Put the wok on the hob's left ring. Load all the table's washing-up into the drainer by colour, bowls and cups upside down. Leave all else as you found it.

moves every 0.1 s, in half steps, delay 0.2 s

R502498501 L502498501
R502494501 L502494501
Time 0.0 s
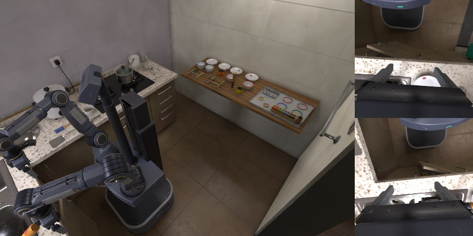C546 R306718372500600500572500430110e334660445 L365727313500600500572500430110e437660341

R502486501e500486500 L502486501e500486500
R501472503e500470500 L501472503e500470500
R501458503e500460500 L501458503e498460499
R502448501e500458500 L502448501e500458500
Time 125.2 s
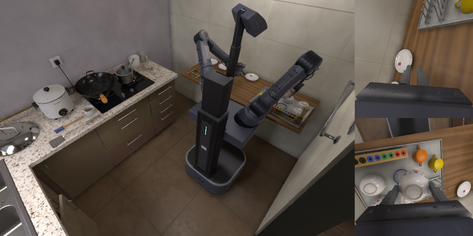C546 R695729532481596520440473575080e664630471 L643741611572568516457561434016e542651604

R506556492483502482500 L515522517528504520500
R502552496 L515522517527506518500
R499538497 L517526516521504513500
L524532516
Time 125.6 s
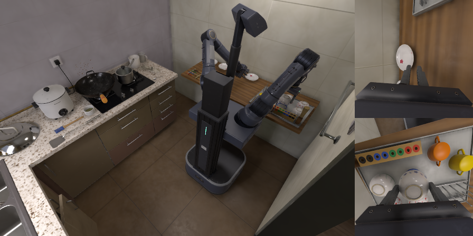C546 R700744528499600501439499579080e667632481 L647747616560573532444567452016e555650603

R498502499500500500500 L521526513
L508512508
hold
hold
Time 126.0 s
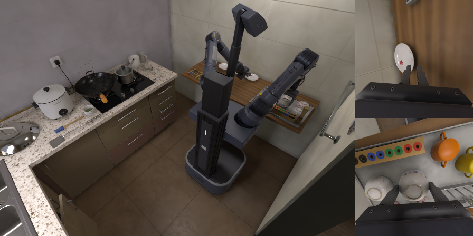C546 R700750528500600500439500579080e669634484 L652753620556573538439568459016e563655607

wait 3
R498496499
hold
hold
R500498500
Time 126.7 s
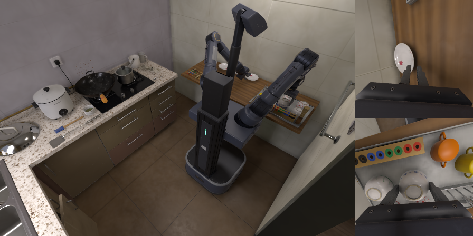C546 R700750528500600500439500579080e669634484 L652753620556573538439568459016e563656607

hold
R498500499 L500500500
R498510499 L508508506
R498520499 L515516511
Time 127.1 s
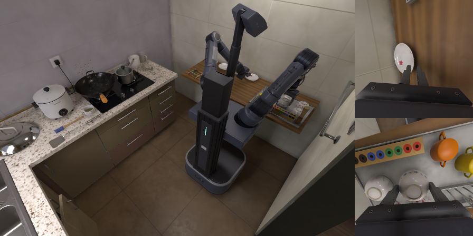C546 R700749528500600500439500579080e669634484 L652753620557573538439568459016e563656607

R498524499 L520524515
R498522499500502500500 L520524515
R499520497 L517522511
R499516497 L511518509
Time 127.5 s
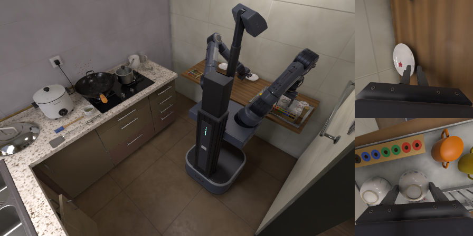C546 R700754528500600500439500579080e670635486 L656758623557573538439568459016e566659609

L507510505e505518509
hold
hold
R497502501500500500500 L502504501500500500484
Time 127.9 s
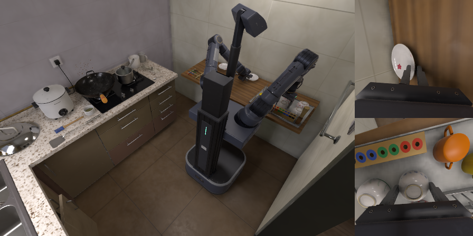C546 R700756528500600500439500580080e672636488 L658760624556573538439568459016e569663611

hold
hold
hold
hold
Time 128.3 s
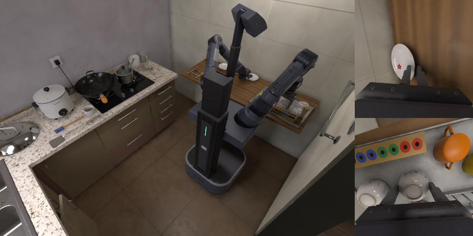C546 R700756528501600499439501579080e671637488 L658761624556574538439568459007e569663611

L496500498
hold
hold
hold
R498498499500500500500
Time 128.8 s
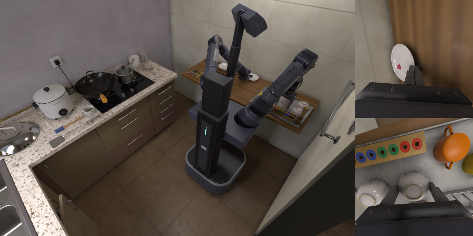C546 R700756528501600499439501580080e671636488 L658761625557573538440568459003e569664611

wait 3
R498498499500500500512 L492472492
R498494499 L488446488500498500500
R498474499502500501500 L488430486495494496500
R500450500 L487428484488490493500
R501428498503498499500 L488430482480484490500
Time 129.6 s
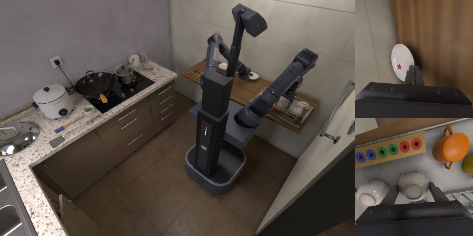C546 R700756528500600499439501580080e671636488 L657755624556573538440568459003e567659608

R501416498503496499518 L491436481477480488500
R508408497503496497500 L495440481475480487500
R516404494504494495500 L497440477473480487500e470470473
R525408487505492493500 L501442472473480487500
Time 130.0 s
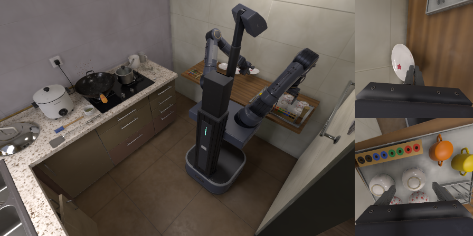C546 R700742528501600501438500579106e665631480 L655741620557574535450565443003e561646599

R534412481505492493500 L502444468471480486500
R545420475507494494500 L506446464471482486500
R555424471507494494500 L511448459471482486500
R561430467504494495500 L515454454471484486500
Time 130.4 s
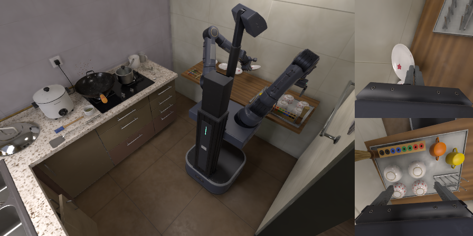C546 R705722526505600505434500575110e659627469 L655728614560575528466556424003e555640594

R562434465504494495500 L518458451471484486500
R558442465505494493500 L521464448469484487500
R552448469505494493500 L526468443469486487500
R542458476504496495500 L529476445469486487500
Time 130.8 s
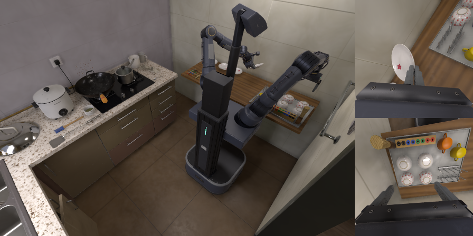C546 R716709520508599509431499573110e657627463 L657720606563574521479542412003e551638591

R531470483503498497500 L532482444470488488500
R517484490501498498500 L533486442470488490500
L531486441468488489500
R498498499 L533488442466488488500
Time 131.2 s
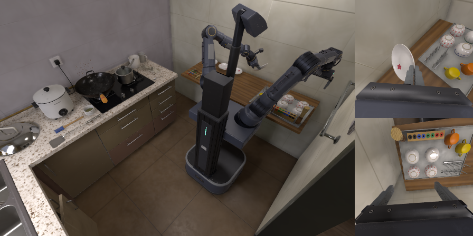C546 R727698514511599513428499570110e657627462 L664713593569572509494519402003e553638590

L533490442466488488500
L534492443467488491500
L534494443467490491500
L538496444466490493500
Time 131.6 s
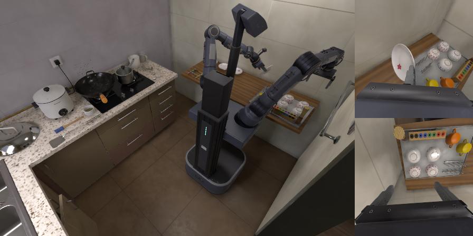C546 R728697513511599513428499570110e657627462 L672711580574567498504494400003e558638590

L537496446466490493500
L537500448466492493500
L537502453466492493500
L535504458469492496500
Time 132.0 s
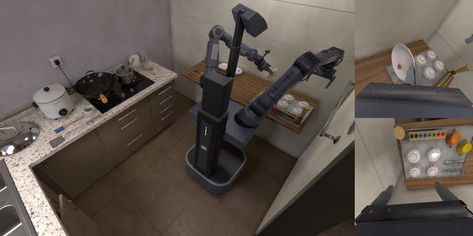C546 R728697513511599513428499570110e657627462 L680710568578561488510468406003e566638589

L531506461473492497500
L530508465482496497500
L526508469490498498500
L516504483
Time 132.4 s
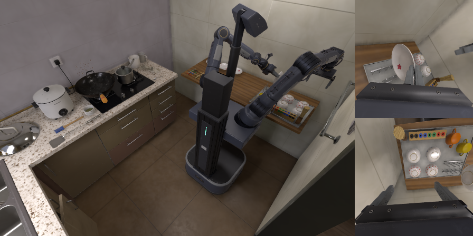C546 R728697513511599513428499570110e657627462 L688712559581555479515447417003e575640589

L504500495
hold
hold
hold
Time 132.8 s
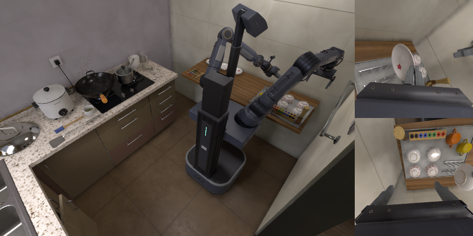C546 R728697513511599513428499570110e657627462 L692713555581554477515443419003e580640586

hold
L496498500
hold
hold
L496498498
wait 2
L499514497501500498500
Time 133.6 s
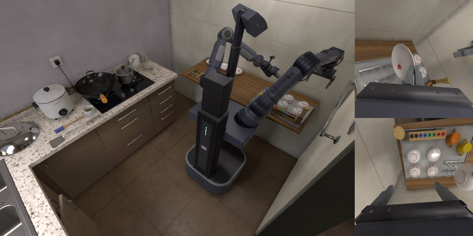C546 R728697513511599513428499570110e657627462 L692713555581554477515443419003e580640586

L502532496
L501544498503498499500
L498552499
L496552498
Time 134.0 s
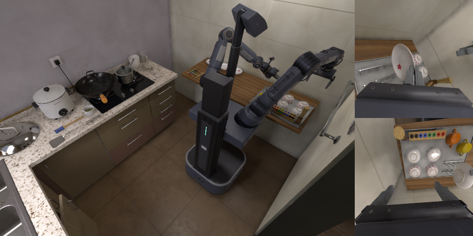C546 R728697513511599513428499570110e657627462 L692717554582553477515443419003e582640584

L497550501e531518498
L497538501e524518504
L498530499e522514500
L498514499e513506499
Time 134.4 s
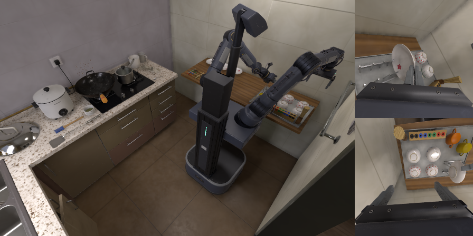C546 R728697513511599513428499570110e657627462 L692728554582553479515444419003e590641579

Le504502500
hold
L496498498
hold
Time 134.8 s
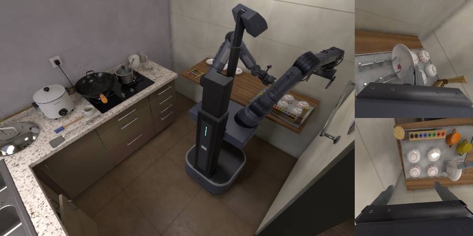C546 R728697513511599513428499570110e657627462 L692732554582553479515444419003e593643579

L498502499
L498504499
L498506499
L498508499
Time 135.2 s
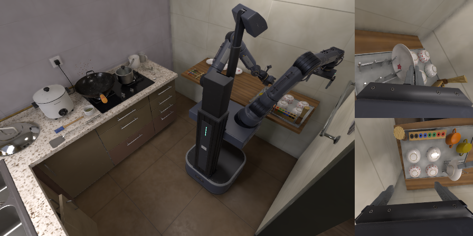C546 R728697513511599513428499570110e657627462 L692733554582553479515444419003e593643579

L497508501
L496506498
L496506498
L498498499500500500500
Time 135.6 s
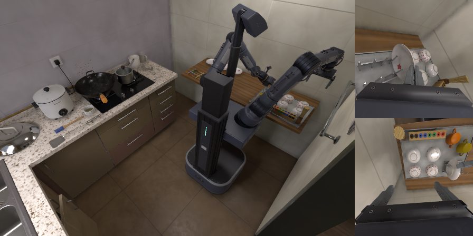C546 R728697513511599513428499570110e657627462 L692735554582553479515444419003e595644578

hold
hold
L496498498
hold
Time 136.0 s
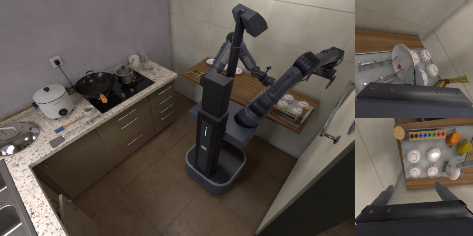C546 R728697513511599513428499570110e657627462 L693735554582553479515444419003e595644578

hold
L498498499499500502513
L496498498497502501500
hold
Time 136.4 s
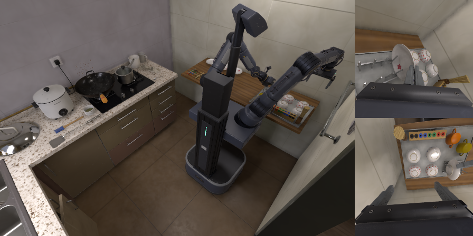C546 R728697513511599513428499570110e657627462 L692735554582553479515444419003e595643578

hold
hold
hold
hold
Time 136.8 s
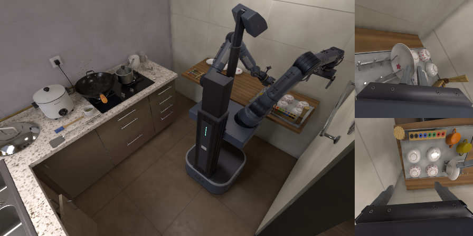C546 R728697513511599513428499570110e657627462 L692735554582553478515443419016e594644579

L482488506
L460476512
L442470519509502504500
L435472527520508508500
L433478535528512511500
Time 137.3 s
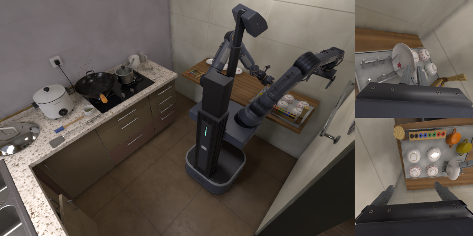C546 R729697513511599513428499570110e657627462 L688732555582553478515443419016e590642580

L430484543530512512500
L434492549530512512500
L437498554531514513500
L439506559531514513500
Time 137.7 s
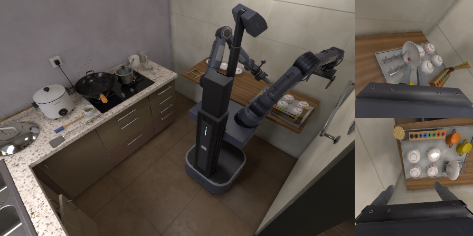C546 R728697513511599513428499570110e657627462 L674728563576563483512460409016e574636583

L442510562531514515500
L444512561531512515500
L445512564530512512500
L445512564530512512500e462496497
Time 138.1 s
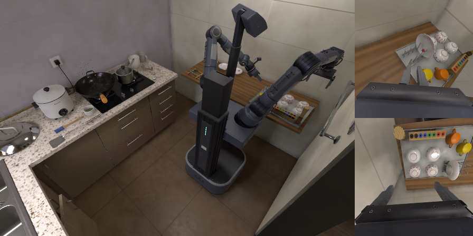C546 R728697513511599513428499570110e657627462 L661728576568573492505484401016e559641593

L445512564531512513500
L445512564531514513500
L445512564531512513500
L445512564531512513500
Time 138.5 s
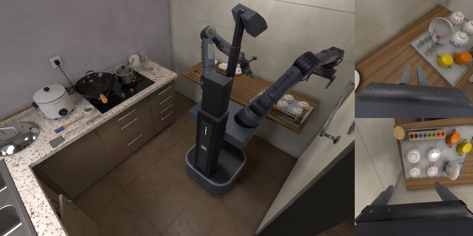C546 R728697513511599513428499570110e657627462 L651731588561579502498504400016e550640593

L445510566531512515500
L445510564529512514500
L445510566531512513500
L448510563531512513500
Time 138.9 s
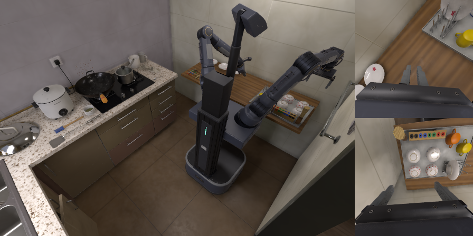C546 R728697513511599513428499570110e657627462 L638734604553583517485529405016e544639591

L448510567531512513500
L453514567531512513500
L461520568531512513500
L471530570531514513500
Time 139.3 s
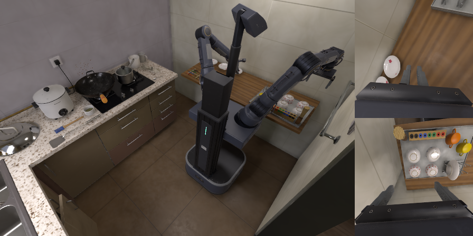C546 R728697513511599513428499570110e657627462 L627737619547582532473548416016e541637588

L482538570531512513500
L496540561528512511500
L509540551524510510500e510558560
L515540541517506507500e512556555
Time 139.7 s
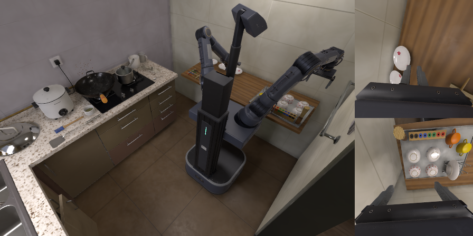C546 R728697513511599513428499570110e657627462 L621743634543578546460562432016e543641594

L517538533
L512524518
L504508506503500499500
L500498500
